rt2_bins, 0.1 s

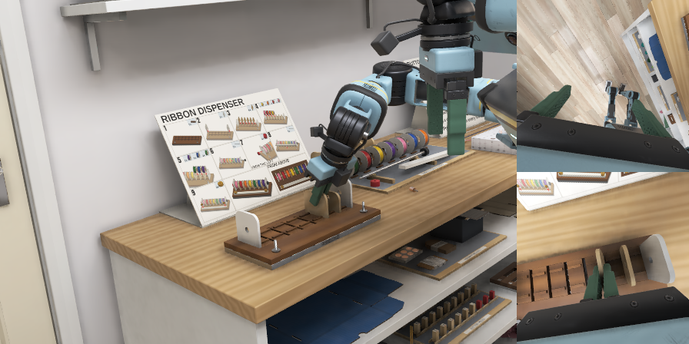R 567 -220 65, 35 -36 -87, -70 -71 1, 5. L 392 284 319, 0 0 -100, 0 -100 0, 110. Base. Camera 581 1113 523, 8 -96 -28, -99 -6 -8

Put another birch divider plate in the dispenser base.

0 128 128 126 128 128 128 254 128 128 128 128 128 128 0 128 128 128
